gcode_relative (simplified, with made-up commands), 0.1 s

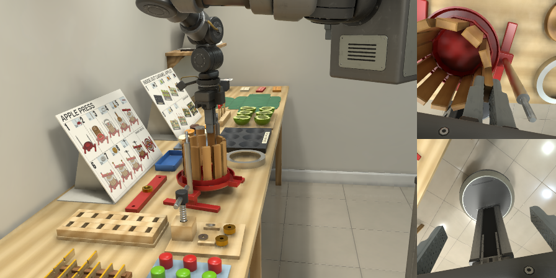R 281 -60 442, 0 0 -100, 0 -100 0, 110. L 476 289 186, 0 0 -100, 53 -85 0, 9. Base. Camera -499 947 511, 80 -53 -29, -56 -82 -5

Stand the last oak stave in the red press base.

T2 G91 G1 X0.0 Y0.3 Z-5.4 A0.0 B0.0 C0.0 S0.0
